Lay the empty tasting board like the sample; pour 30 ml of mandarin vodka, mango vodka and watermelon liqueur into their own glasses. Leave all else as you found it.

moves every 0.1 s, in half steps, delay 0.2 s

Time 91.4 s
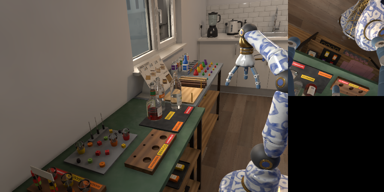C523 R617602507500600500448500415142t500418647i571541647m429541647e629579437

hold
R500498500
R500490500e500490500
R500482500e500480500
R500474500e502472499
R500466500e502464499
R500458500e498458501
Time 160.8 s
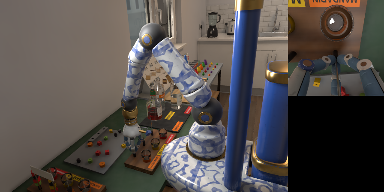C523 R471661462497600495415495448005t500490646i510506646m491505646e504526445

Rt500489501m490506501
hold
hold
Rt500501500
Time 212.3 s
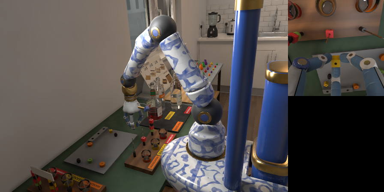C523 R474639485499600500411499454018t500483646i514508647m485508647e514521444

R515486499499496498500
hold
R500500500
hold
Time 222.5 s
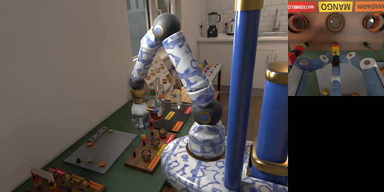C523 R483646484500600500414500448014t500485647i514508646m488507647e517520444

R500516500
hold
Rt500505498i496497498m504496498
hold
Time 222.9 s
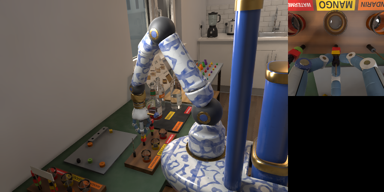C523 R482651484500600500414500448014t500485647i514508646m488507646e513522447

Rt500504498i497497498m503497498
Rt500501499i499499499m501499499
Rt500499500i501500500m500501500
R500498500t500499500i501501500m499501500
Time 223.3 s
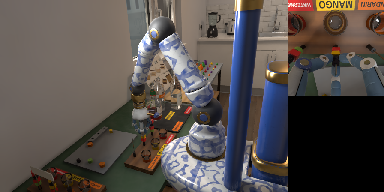C523 R482651484500600500414500448014t500485646i514508646m487507647e513522447

Rt500498500i502501500m499501500
Rt500497500i502501500m498501500
Rt500495500i504503500m495503500
Rt500492500i507504500m492504500
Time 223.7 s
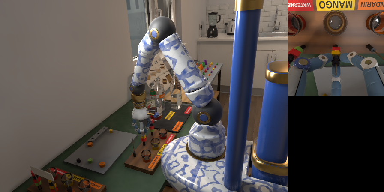C523 R482651484500600500414500448018t500483647i516509646m486508647e513522447

Ri505503500m493504500
hold
hold
hold
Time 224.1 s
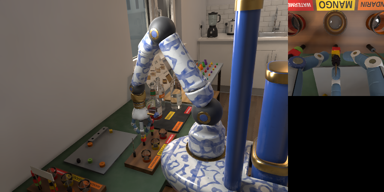C523 R482651484500600500414500448033t500475647i521512646m479512647e513522447

hold
R500498500
R500492500
R500472500
R499450503
R484446514500506500500
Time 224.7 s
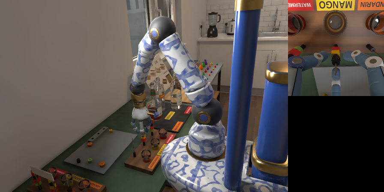C523 R482650484500600500414500448035t500474647i522512646m478513647e514522447

R464458531500514500500
R445488549500524500500
R432516560500530500500
R427532564500532500500
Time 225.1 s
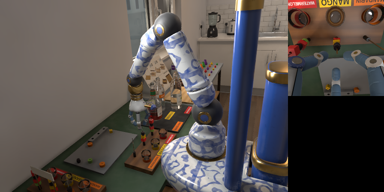C523 R479640487500600500412500453035t500474647i522512646m478513647e517520444

R425536564501534502500
R425536564503534501500
R427536565503532501500e433568534
R427536565501532502500e438574534
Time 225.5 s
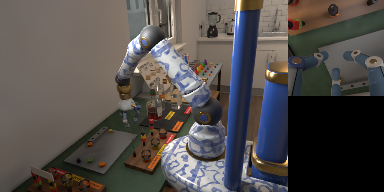C523 R463645500501600499403500475035t500474647i522512646m478513647e502530452

R425538564501534504500
R425538564503534503500
R429536563503532501500
R436530554501528502500
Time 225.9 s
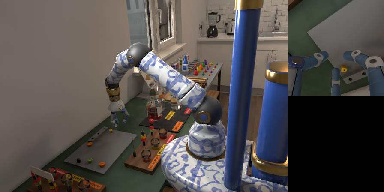C523 R446653514501600499400501501035t500474647i522512646m478513647e488547460

R451524542501522504500
R472514524503512503500
R491506510
R499500503501502502500
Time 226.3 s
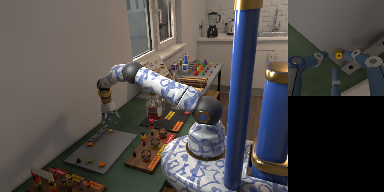C523 R433660526501600499402501522035t500474647i522512646m478513647e482566469

hold
hold
R499518498500498500500
R497534499
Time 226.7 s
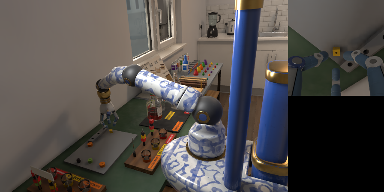C523 R431660527500600500403500524035t500474647i522512646m478513647e482568470

R498542501500498500500
R500538500500496500500
R499528498
R499518498
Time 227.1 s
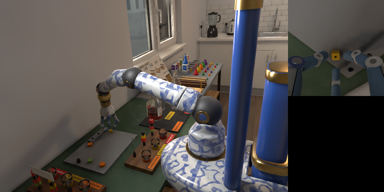C523 R431667527500600500403500523035t500474647i522512646m478513647e481572471

R500510500
hold
hold
hold
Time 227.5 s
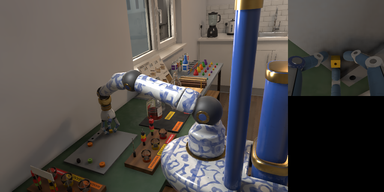C523 R431671527500600500402500522035t500474647i522512646m478513647e480575472

Rt500505500i496498500m505497500
hold
Rt500505500m505497500
Rt500505500i496498500m505497500
Rt500505500i496498500m505497500
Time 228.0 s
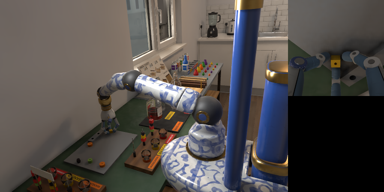C523 R431671527500600500402500522027t500479647i519511646m482511647e480575472

Rt500505500i496498500m505497500
Rt500501500i499500500m501499499
Rt500503498i496497498m505497497
Rt500504497i494496497m506496496
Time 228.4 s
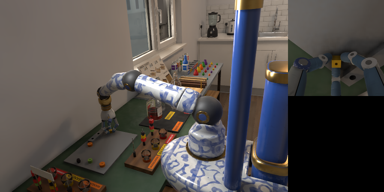C523 R431671527500600500402500522019t500483647i516510647m485509648e480575472

Rt500505498m507496497
R503486497
R506464494500498500500m506497498
R521450482500490500500
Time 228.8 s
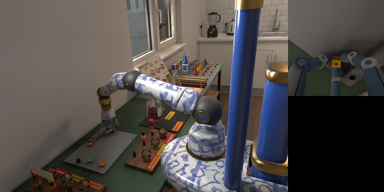C523 R431671527500600500402500522017t500484646i516509646m486508646e480575472

R544448463500480500500
R561450449500474500500
R567454443499470498500e533406455
R566458441499470498500e536418458
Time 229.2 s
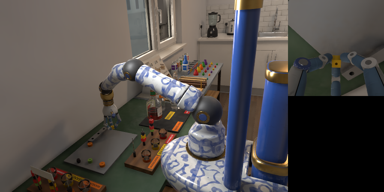C523 R438661521499600500401499511017t500484646i516509646m486508647e483561467

R566458441499470498500e544422461
R569458442497470499500e551428463
R569458442497472497500e553434465
R567460443499472496500
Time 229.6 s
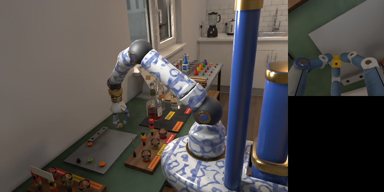C523 R453651508499600501401499488017t500484646i516509646m486508647e492541458

R564460442499470498500
R566458441499470498500
R569458442499470498500
R561464449497474499500
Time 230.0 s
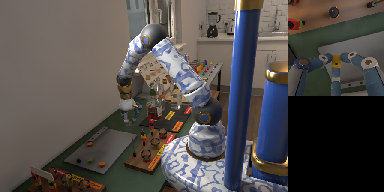C523 R467642496499600501406499466017t500484646i516509646m486508647e505527450

R551470457497478497500
R533480472499486496500
R512492487499494498500
hold
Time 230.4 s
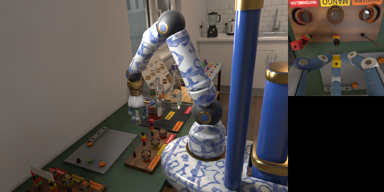C523 R480635485499600500414500449017t500484646i516509646m486508647e521517442

R501500502
hold
R506504498
R513514495
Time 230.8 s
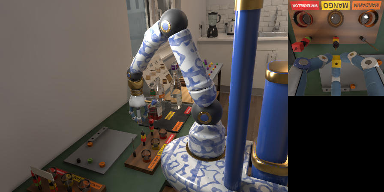C523 R481634485500600500415500448017t500484646i516509646m486508647e523517441

R513518495
R506516498
R501516497
R500516500
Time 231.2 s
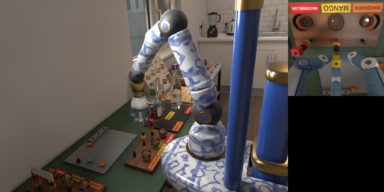C523 R483637484500600500414500448017t500484646i516509646m486508647e522517441

R500520500
R500524500
R500526500
R500526500
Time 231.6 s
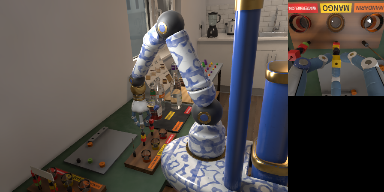C523 R483641484500600500414500448017t500484646i516509646m486508647e520518443

R500520500
R502510499
hold
hold
